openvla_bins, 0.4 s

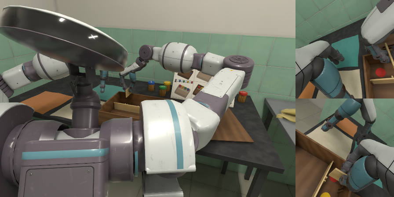R -116 -56 1077, -2 90 44, -95 -16 27, 0, tips 22 48 152, 31 66 154, 8 67 154. L -254 -77 1046, -3 90 43, 9 43 -90, 119, tips 22 14 152, 30 -130 154, 6 -130 154. Base. Camera 1334, 3 -90 -43

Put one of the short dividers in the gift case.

126 139 133 134 126 131 0 129 128 128 128 128 128 128 128 127 128 128 128 128 128 128 255 128 128 128 128 128 128 128 128 128 128 128 128
